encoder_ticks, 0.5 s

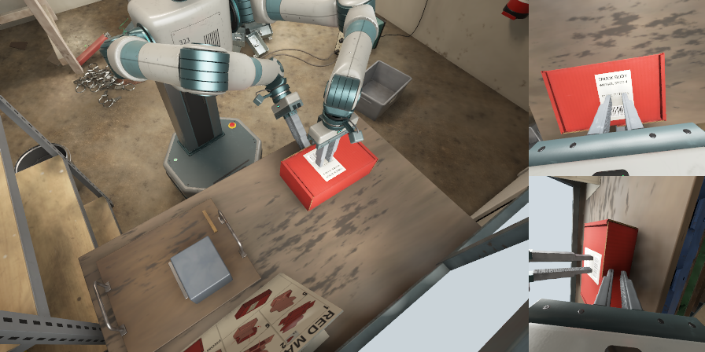R joints 114 -5 -117 118 -124 91 46, 593 66 60, 82 -10 -57, -56 6 -82, 16. L joints 107 16 -100 77 105 -87 53, 684 52 96, 3 0 -100, -12 -99 0, 24. Torso joints 528. Base. Camera 940 -400 811, -39 33 -86, 64 77 0
3348,1987,713,3396,634,3081,2576,16,3262,2232,906,2930,3245,1059,2649,24,528,0,0,2048

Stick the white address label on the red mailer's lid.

3347,1990,712,3390,634,3075,2569,16,3261,2258,910,3004,3255,1056,2695,24,527,0,0,2048
